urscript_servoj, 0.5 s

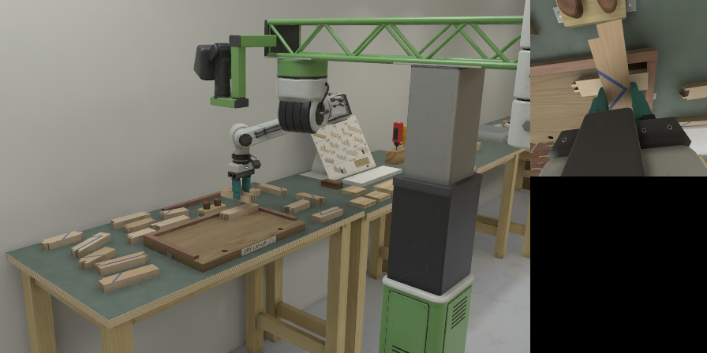R joints 74 87 -113 126 73 -74 50, 727 -149 100, 0 0 -100, 7 -100 0, 41. Torso joints 500. Base. Camera -621 1156 677, 66 -70 -26, -73 -69 1
servoj([1.2963, 1.5111, -1.9648, 2.1981, 1.2814, -1.2919, 0.8801])
rq_move(144)
set_torso([0.500])
set_base([0.000, 0.000, 0.0000])

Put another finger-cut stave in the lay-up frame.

servoj([1.1487, 1.5582, -2.0222, 2.2721, 1.2565, -1.2405, 0.3171])
rq_move(171)
set_torso([0.503])
set_base([0.000, 0.000, -0.0002])
